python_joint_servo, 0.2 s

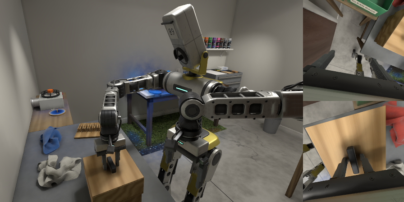R joints 85 7 -92 67 -94 86 -19, 503 5 161, 0 0 -100, 98 -17 0, 40. L joints 130 60 -125 112 -72 84 -135, 400 280 280, 0 0 -100, 0 -100 0, 110. Torso joints 462. Base. Camera 737 530 650, -59 -72 -35, -78 62 4
right.servo_j([1.487, 0.115, -1.600, 1.178, -1.633, 1.502, -0.330])
right.gripper.move(0.040)
left.servo_j([2.269, 1.039, -2.178, 1.950, -1.254, 1.466, -2.353])
left.gripper.move(0.110)
torso.move(0.462)
base.move(0.000, 0.000, 0.000)

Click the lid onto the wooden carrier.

right.servo_j([1.508, 0.117, -1.589, 1.184, -1.618, 1.523, -0.328])
